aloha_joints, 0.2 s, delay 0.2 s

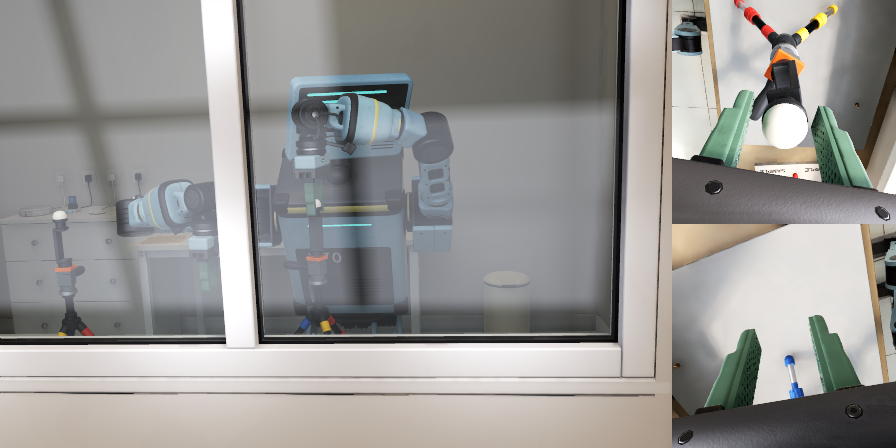R joints 131 62 -81 120 -78 103 -24, 433 -288 217, 0 -1 -100, -99 10 0, 38. L joints 164 4 -99 69 130 -100 146, 476 -17 399, 0 1 -100, 98 -17 0, 46. Torso joints 327. Base. Camera 2051 221 643, -98 -12 -17, -11 99 -4
[2.859, 0.066, -1.726, 1.207, 2.277, -1.745, 2.541, 0.42, 2.286, 1.074, -1.405, 2.095, -1.360, 1.800, -0.416, 0.35, 0.327, 0.000, 0.000, 0.000]

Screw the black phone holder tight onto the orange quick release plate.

[2.769, 0.072, -1.584, 1.205, 2.156, -1.823, 1.737, 0.42, 2.286, 1.074, -1.405, 2.096, -1.361, 1.800, -0.416, 0.35, 0.327, 0.000, 0.000, 0.000]
